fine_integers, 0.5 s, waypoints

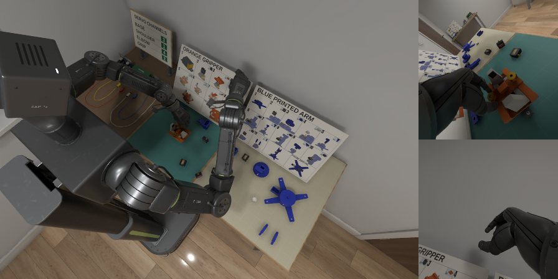R 583 -146 391, 63 56 -54, 68 -7 73, 11, tips 13 23 104, 13 56 105, 6 36 62, -9 33 56, -18 34 49. L 407 26 76, 0 1 -100, 7 100 1, 11, tips 13 -22 104, 13 -56 105, 5 -36 62, -8 -34 55, -18 -33 50. Base. Camera 80 -445 1049, 32 29 -90, 61 -79 -4
58322,-14603,39147,16730,20308,14261,1094,1267,2259,10424,1297,5612,10516,564,3614,6181,-862,3343,5568,-1850,3386,4886,40737,2589,7558,1072,31367,127,1113,1276,-2238,10439,1304,-5584,10537,521,-3639,6199,-847,-3395,5539,-1781,-3306,4980,0,0,0

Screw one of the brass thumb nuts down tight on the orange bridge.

58326,-14603,39156,16713,20296,14260,1060,1286,2273,10425,1288,5559,10515,480,3614,6133,-869,3411,5487,-1835,3387,4890,40659,2541,7642,-501,31402,54,1131,1299,-2292,10452,1287,-5599,10539,516,-3677,6180,-851,-3397,5538,-1732,-3309,4907,0,-2,-1
